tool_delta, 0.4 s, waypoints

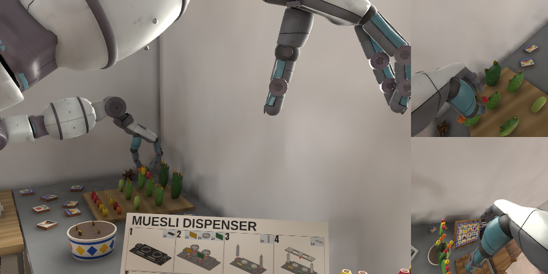R 153 69 550, 10 99 -3, 95 -10 -28, 119, tips 21 -14 152, 30 130 154, 6 130 155. L -228 474 1730, -1 100 4, -96 0 -28, 33, tips 21 -32 154, 34 -86 155, 9 -85 155. Camera 629, 0 21 98, 100 -1 0

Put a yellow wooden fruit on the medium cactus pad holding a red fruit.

R499499500501500499500t500500500i500500500m500500500 L521569489499502464501t500500500i500500500m500500500
